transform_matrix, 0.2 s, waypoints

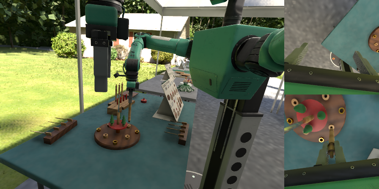R 477 -163 207, 0 0 -100, -13 -99 0, 15. L 588 371 449, 0 0 -100, 0 -100 0, 110. Base. Camera 564 685 515, -17 -94 -30, -98 15 8
right matrix: 0.991 -0.131 -0.001 0.477 -0.131 -0.991 0.001 -0.163 -0.002 -0.001 -1.000 0.207; gripper: 0.015
left matrix: 1.000 0.001 -0.002 0.588 0.001 -1.000 -0.001 0.371 -0.002 0.001 -1.000 0.449; gripper: 0.110
base: 0.000 0.000 0.000

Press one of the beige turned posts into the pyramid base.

right matrix: 0.991 -0.133 -0.002 0.477 -0.133 -0.991 0.005 -0.163 -0.002 -0.004 -1.000 0.200; gripper: 0.000
left matrix: 1.000 0.001 -0.001 0.589 0.001 -1.000 0.000 0.370 -0.001 0.000 -1.000 0.450
